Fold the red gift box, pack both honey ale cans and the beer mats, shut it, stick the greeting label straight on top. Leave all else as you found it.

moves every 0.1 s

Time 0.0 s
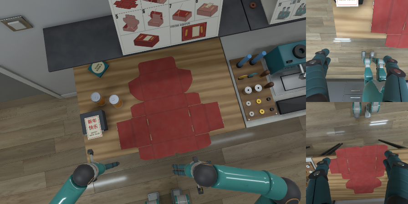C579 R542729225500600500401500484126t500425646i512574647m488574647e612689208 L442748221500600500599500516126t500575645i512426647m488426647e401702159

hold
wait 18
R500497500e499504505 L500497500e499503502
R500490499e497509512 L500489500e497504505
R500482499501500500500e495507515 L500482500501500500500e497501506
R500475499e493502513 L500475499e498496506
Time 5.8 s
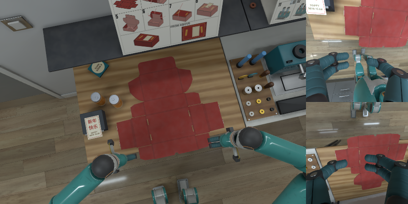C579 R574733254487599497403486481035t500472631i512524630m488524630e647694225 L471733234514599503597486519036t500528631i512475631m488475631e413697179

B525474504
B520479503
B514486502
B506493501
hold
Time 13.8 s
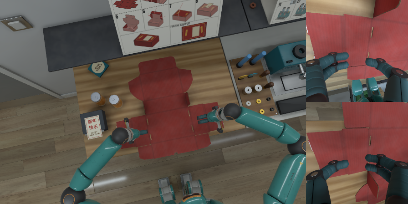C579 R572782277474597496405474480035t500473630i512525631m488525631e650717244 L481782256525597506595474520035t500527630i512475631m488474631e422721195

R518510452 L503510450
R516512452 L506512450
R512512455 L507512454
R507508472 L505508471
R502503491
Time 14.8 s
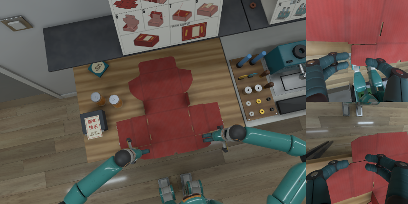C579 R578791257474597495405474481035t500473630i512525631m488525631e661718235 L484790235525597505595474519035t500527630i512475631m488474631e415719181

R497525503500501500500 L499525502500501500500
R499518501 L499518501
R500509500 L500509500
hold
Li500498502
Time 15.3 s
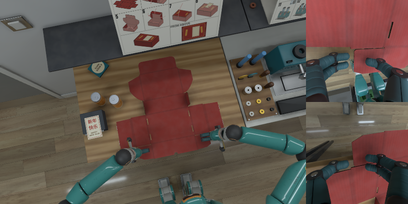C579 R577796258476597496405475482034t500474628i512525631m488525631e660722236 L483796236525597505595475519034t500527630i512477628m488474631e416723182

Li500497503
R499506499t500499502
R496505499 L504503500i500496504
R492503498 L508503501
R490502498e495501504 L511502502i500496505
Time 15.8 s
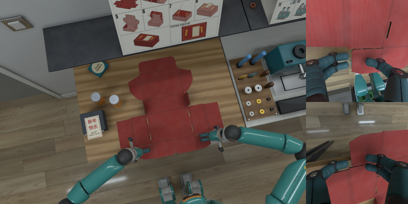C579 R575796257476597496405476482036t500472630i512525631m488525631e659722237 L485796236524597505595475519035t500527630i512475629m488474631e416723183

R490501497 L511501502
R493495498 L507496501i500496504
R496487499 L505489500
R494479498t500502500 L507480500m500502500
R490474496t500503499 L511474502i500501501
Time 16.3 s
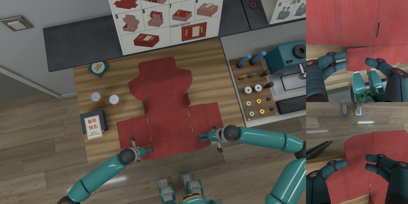C579 R572789257475597496405475482039t500470632i512525631m488525631e657720238 L488790237525597505595475519040t500527630i512470633m488470632e417722185

R485474494 L516475503i500503500m500505499
R480477493t500506498 L521477505i500504499m500507498
R475482492t500507498 L527481506i500507498m500508497
R471487492t500507498 L531486506i500508498m500510497
R470494493t500505500 L534494507i500508499m500509498
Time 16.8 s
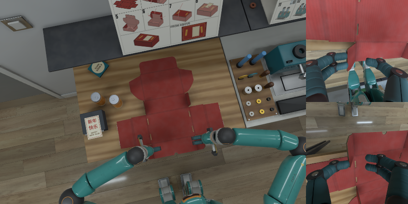C579 R561778254474597496405474482032t500477627i512525631m488525631e650717244 L499778239524597505595475519035t500527630i512474629m488476629e421720193

R470499493e474503515 L534501507500500498500i500506500m500507499e517507525
R471505494498500503500 L531508506500500496500i500502502m500502501e514510519
R472510494498500506500t500497504 L528514506501500493500i500498504m500498503e510515512
R477517495498500509500t500495504 L523520505502500490500i500494505m500495504
R480519496498500513500t500495503 L519520504503500487500i500496502m500495503
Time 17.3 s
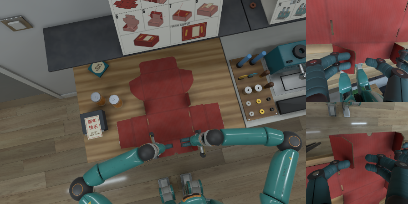C579 R546783251465593493408464483033t500476630i512525631m488525631e640722249 L515783242535593507592464518032t500527630i512477631m488479630e428726202

R485523496497500514500 L515524502503500486500i500497500m500495502
R490526497497500513500t500497501 L510527502503500487500i500497500
R494520499499500507500 L505520501m500498500
R497511500501500500500t500498500 L503511501500500500500i500499500
R498506500 Li500499500m500498500
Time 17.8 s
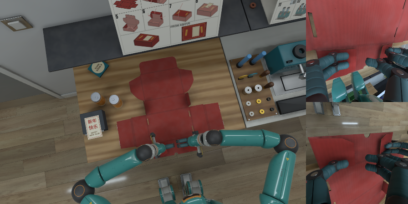C579 R542791250454588492413453483036t500473630i512525631m488525631e642732246 L519791243546588509587453517035t500527630i512475630m488475630e427735198

R500503501500500499500 L500504500499500501500
R511487503500500496500 L490487498499500503500
R524470506501500493500 L476470495498500507500
R537467507502500492500t500499500e521465492 L463467493499500508500
R546478508501500491500t500501499 L455478491498500508500m500501500
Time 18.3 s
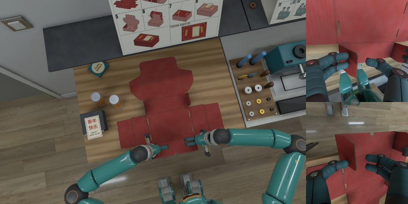C579 R554781252464593494409463483036t500472630i512525631m488525631e647722245 L506781240536593508591463518036t500527630i512474631m488474631e423726196

R549486511501500491500 L450486493498500509500m500501500
R550492514501500492500 L447491496498500508500
R547500519501500494500 L448499502498500506500
R543508525501499496500 L449508508499500504500
R540514531 L450514513e494494484
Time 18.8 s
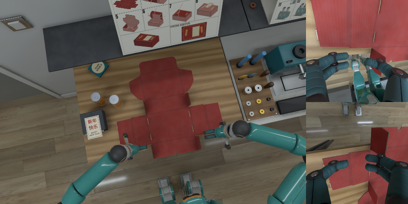C579 R580780263474597495405474481035t500473629i512525631m488525631e661714235 L478781241526596506595474519035t500527630i512474631m488475631e415717181

R539517535 L450517516
R538519535 L450518517
R536518533e505502495 L454517516500500501500
R523511520 L472511510
R508503507 L490504503
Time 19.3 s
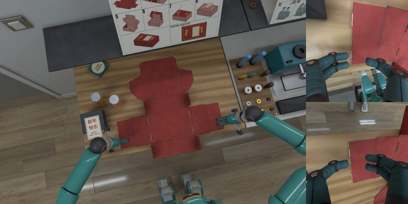C579 R597788277474597495405474481035t500473629i512525631m488525631e666715231 L457788249526596505595474519035t500527630i512474631m488475631e414717177

L499501500
hold
R499500500500501500500
hold
R500507499 L501506500
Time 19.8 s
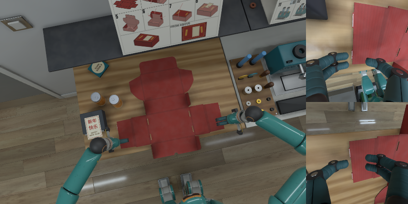C579 R597788277474597495405474482035t500473629i512525631m488525631e666715231 L457788249525597506595474519035t500527630i512474631m488475631e414717177

R500519498 L503517501500501500500
R500524499500501500500 L503523502
R500520500 L501520501
R499512499 L500512500
R500508499 L500507499m500499501
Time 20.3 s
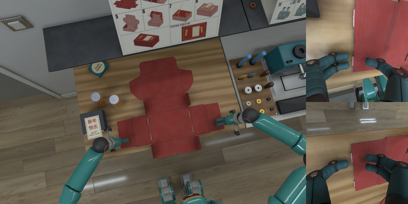C579 R597796277475597497405475483035t500473629i512525631m488525631e665719232 L458796249525597506595474518034t500527630i512476629m488476629e415721179

Rt500500501
Li500498502m500497502
Lm500497503
R497506498t500499502 L503505500i500497503m500496503
R494505497 L506504501m500496504
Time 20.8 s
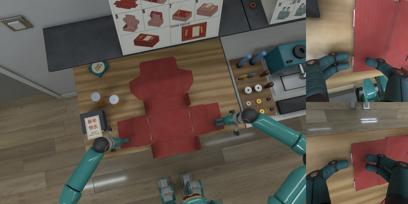C579 R597796277476597497404476483036t500473629i512525631m488525631e665719232 L458796249524597505595475518034t500527630i512475629m488476629e415722179

R491504497 L510504501m500495504
R489503497 L512503502i500498503
R490500497 L510501501i500498503
R494495498 L507496500m500498503
R494488498t500503501 L506490500
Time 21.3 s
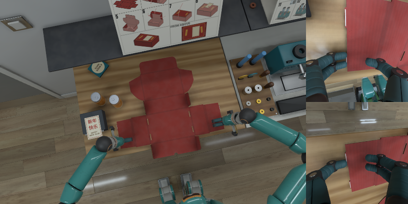C579 R594794276476597496405475483039t500469631i512525631m488525631e664719233 L461794250524597505595475518040t500527630i512470633m488469633e415722180

R492481498t500505499 L507483501i500503500m500502501
R490478498t500507498 L510478502i500505498m500505499
R486478497t500509497 L514477503i500508497m500507498
R482479496t500510497 L519479504i500510496m500509497
R478481495t500512496e491493508 L523481505i500512495m500511496
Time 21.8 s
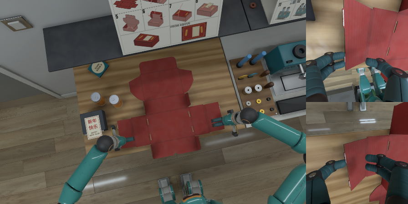C579 R589782275476597496404476483041t500468631i512525631m488525631e663715234 L465783251523597505595476519043t500527630i512466633m488466633e415718182

R475485495t500513496 L527485505i500513495m500513496
R473490494t500512497 L530489506i500514495m500514496
R478495495499499501500 L525496505i500512497m500512498
Rt500502502 L514502503m500507501
R504506501t500499503 L497508500i500502502m500502503
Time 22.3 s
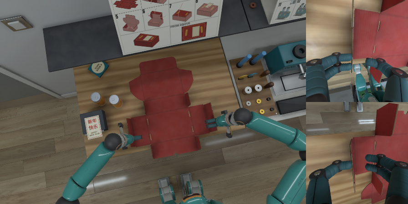C579 R581777274475597496405475482027t500481625i512525631m488526631e658714238 L474777252524597505595475518027t500527630i512483626m488483626e418717187

R520514504t500497504 L479516496i500498504m500498505
R530523506t500495505 L470525494i500495505m500494506
R530530506t500493506 L470532494i500493506m500492507e493504484
R520534504t500493506 L481536496i500492506m500491507e496507490
R510535502t500495504 L492537498i500494504m500494505
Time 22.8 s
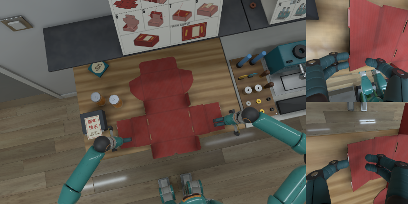C579 R594790276475597495405475483035t500473631i512525631m488525631e664717232 L460790250525597505595475518035t500527630i512474632m488474632e415719180

R503525500t500497502 L498526499m500497503
R500513499 L500513499
R495501499t500499500 L505501501i500501499m500499500
R487496497t500501500 L513497502i500501498m500499500
R482489497t500502499 L518491503m500501499
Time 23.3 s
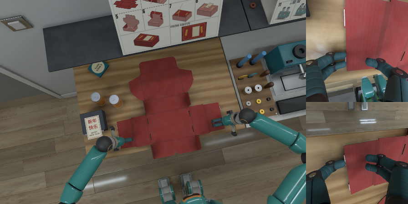C579 R593794276476597496405475483044t500465633i512525631m488525631e663719233 L462794250524597505595475519043t500527630i512467633m488467634e415721181

R481482496t500507498e494492506 L520482504i500506497m500505498
R480478495t500512497 L521477504i500511496m500510497
R483478496t500512496 L518477503i500511496m500510497
R483478497t500509497 L518478504i500509497m500509497
R483479497t500506497 L518479504i500504499m500505498
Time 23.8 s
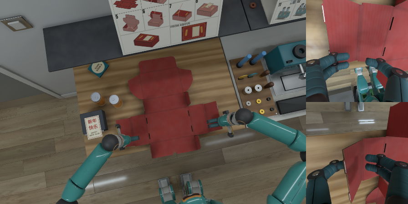C579 R583782274475597496405474482032t500476629i512525631m488525631e660715236 L472782252525597505595474518033t500527630i512477629m488476630e417719185

R483480497500500501500 L517481504500500499500i500499501m500500499
R482482496499500502500t500501499 L518482503500500498500i500497502m500498501
R481483496499500503500t500499500 L520483503500500497500i500497501
R480484496499500504500 L520484504500500496500
R480485496499500505500t500498501 L521485505501500495500m500499500
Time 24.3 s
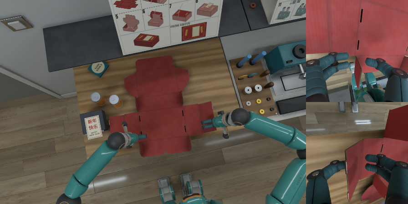C579 R574773272470595495406470483032t500477628i512525631m488525631e656714239 L481773253529596505594471518034t500527630i512475630m488475631e419717190

R479487496499500505500t500498501 L521487505501500494500
R478488496499500506500t500497501 L522488504501500493500
R477489496499500507500 L522489504501500493500e504499507
R477491496498500507500e493500505 L523491505502500493500
R476493496498500507500 L524494505502500493500
